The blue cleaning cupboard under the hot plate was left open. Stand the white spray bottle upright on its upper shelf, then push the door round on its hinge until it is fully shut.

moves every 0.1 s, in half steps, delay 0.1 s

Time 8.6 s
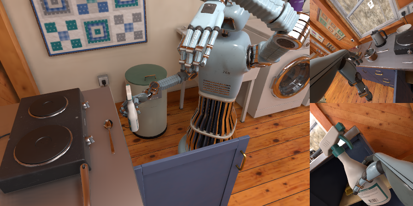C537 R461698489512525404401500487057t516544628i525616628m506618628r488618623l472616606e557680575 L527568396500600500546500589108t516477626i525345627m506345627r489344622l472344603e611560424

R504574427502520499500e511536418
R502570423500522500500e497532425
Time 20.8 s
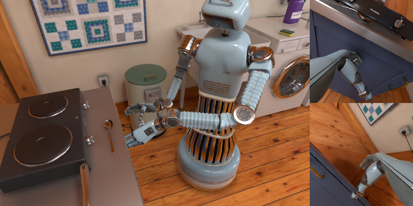C537 R459728522448526419416500554100t516531629i525647627m506647627r488647623l473650606e546673587 L466688446461548579576469557108t516477626i525345627m506345627r489344622l472344603e589653425

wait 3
L497500499
L492500496
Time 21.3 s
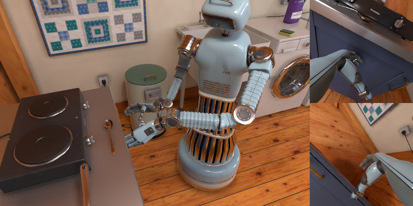C537 R459728522448526419416500554100t516531629i525647627m506647627r488647623l473650606e545673587 L466688446461548579576469557108t516477626i525345627m506345627r489344622l472344603e589653425

L489498497
L489498497
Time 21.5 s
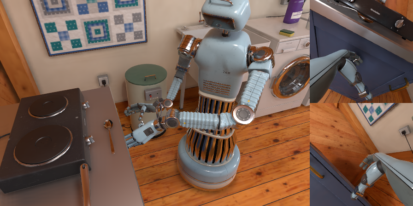C537 R459728522448526419416500554100t516531629i525647627m506647627r488647623l473650606e545673587 L465688446461548579576469557108t516477626i525345627m506345627r489344622l472344603e588653426

L491498497
L489498497
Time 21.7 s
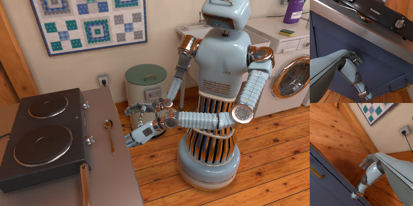C537 R459728522448526418416500554100t516531629i525647627m506647627r488647623l473650606e545673587 L464688445461548579576469557108t516477626i524347628m506345627r489344622l472344603e587653426

L500500500500500500500i501496499
Li502494498m501496499
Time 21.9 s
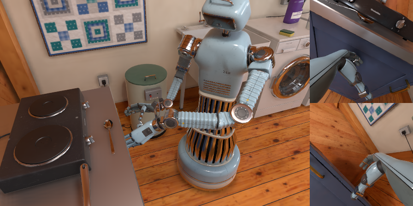C537 R459727522448526418416500554100t516531629i525647627m506647627r488647623l473650606e545673587 L464688445460548578576469557108t516477626i524349629m506348628r489344622l472344603e586652426

L498500501i502494498m501497499
Lm500497499
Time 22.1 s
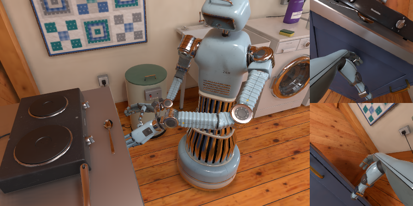C537 R459728523448526419416500554100t516531629i525647627m506647627r488647623l473650606e545673587 L464688445460548578576468557108t516477626i524347629m506346628r489344622l472344603e587653426

Li501494497
Li501493497
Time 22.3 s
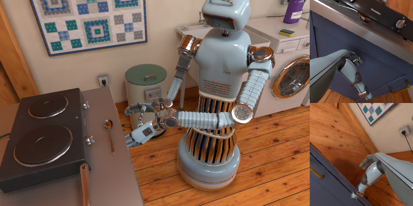C537 R459727523448526419416500554100t516531629i525647627m506647627r488647623l473650606e546673587 L464688445460548578575468557108t516477626i524347629m506345628r489344622l472344603e587653426

hold
L511498503i502493497m501497499
L533500510i502492497
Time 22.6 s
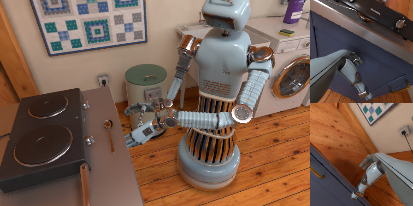C537 R459727523448526419416500554100t516531629i525647627m506647627r488647623l473650606e546673587 L464688445460548578575468557108t516477626i524347628m506345627r489344622l472344603e587653426

L559500519501502502500i501497498m500501500
L584500525i499503501
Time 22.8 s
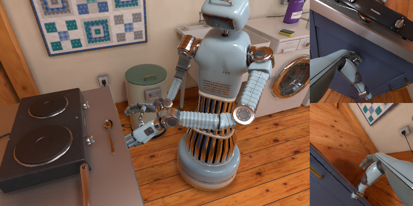C537 R458728523448526419416500554100t516531629i525647627m506647627r488647623l473650606e546673587 L467688446461548578576469557108t516477626i526341626m507343627r489344622l472344603e590654425

L586500527i499505502
L575500524
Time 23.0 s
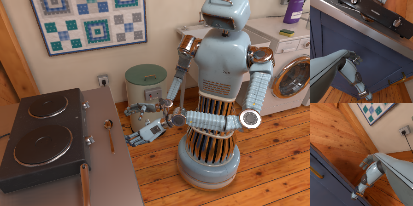C537 R459728523448526418416500554100t516531629i525647627m506647627r488647623l473650606e546673587 L476688449460548578576469557108t516477626i526341625m507344627r489344622l472344603e598658424

L555500520
L538502515
